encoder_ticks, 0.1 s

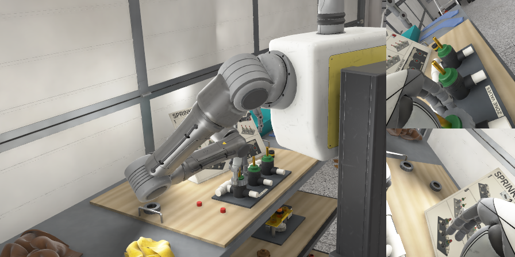R joints 50 59 -61 116 65 -50 10, 606 -160 200, 0 0 -100, 55 84 0, 76, tips 11 5 134, 26 97 136, 7 97 136, -11 43 71. L joints 35 34 -71 121 22 -64 35, 468 -9 87, 1 1 -100, -59 81 0, 53, tips 13 -17 134, 25 -85 136, 6 -85 135, -11 -43 68. Torso joints 839. Base. Camera -700 833 741, 83 -47 -30, -52 -85 -7
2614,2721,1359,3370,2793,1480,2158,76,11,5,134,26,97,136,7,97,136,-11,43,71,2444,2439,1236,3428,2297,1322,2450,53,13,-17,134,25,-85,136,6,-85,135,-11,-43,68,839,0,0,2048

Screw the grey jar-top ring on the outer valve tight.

2614,2721,1360,3370,2794,1481,2158,76,11,5,134,26,97,136,7,98,136,-11,43,71,2584,2504,1159,3397,2582,1501,2153,38,14,-36,131,24,-75,134,6,-74,133,-11,-43,65,839,0,0,2048
